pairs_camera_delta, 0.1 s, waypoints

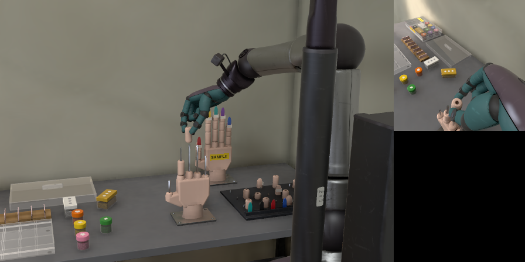R -20 -6 1380, -34 93 -12, -74 -18 65, 5, tips 15 34 124, 15 62 125, 7 45 63, -10 42 56, -22 42 51. Camera 616, 1 -96 -27

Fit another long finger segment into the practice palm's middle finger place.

position x=+3 y=+5 z=+0 rotation rx=+0.0 ry=+0.0 rz=+0.0 grip=-5 thumb thumb_x=+1 thumb_y=+10 thumb_z=-3 index index_x=+1 index_y=-10 index_z=-3 middle middle_x=+0 middle_y=+0 middle_z=+0 ring ring_x=+0 ring_y=+0 ring_z=+0 little little_x=+1 little_y=-1 little_z=+1
